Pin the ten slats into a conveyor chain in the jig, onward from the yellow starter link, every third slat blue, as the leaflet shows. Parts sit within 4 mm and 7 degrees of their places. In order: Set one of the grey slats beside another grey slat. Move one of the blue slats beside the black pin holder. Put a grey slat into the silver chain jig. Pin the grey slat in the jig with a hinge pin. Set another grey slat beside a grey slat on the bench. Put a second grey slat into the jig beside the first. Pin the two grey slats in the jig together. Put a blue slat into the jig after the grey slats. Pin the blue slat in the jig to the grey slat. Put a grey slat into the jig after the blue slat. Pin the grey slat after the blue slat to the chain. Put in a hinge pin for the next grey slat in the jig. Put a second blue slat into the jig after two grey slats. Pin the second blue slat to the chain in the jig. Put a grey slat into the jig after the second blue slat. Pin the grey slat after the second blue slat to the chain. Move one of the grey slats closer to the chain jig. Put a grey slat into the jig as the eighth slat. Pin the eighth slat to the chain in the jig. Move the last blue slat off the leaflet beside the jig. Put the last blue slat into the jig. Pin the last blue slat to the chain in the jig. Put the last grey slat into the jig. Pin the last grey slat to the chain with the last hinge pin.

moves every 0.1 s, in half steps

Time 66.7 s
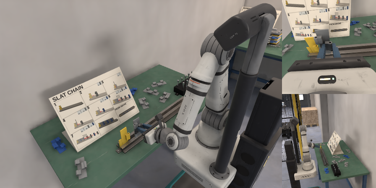C536 R494666419435533568573501569022e569568415

R480524513504500501500
R487516511
R495508505
hold
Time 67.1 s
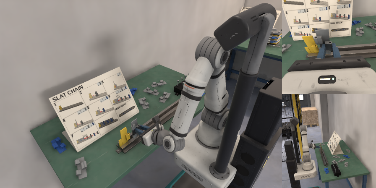C536 R491669421435533569573501568022e564570411

R499500502
hold
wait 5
R494500507500496500500
R490500514
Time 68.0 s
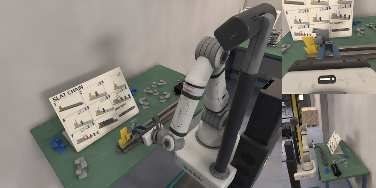C536 R490670422434533568572500570022e563570412

R487502517
R486506513500498500500
R490510508
R496512501
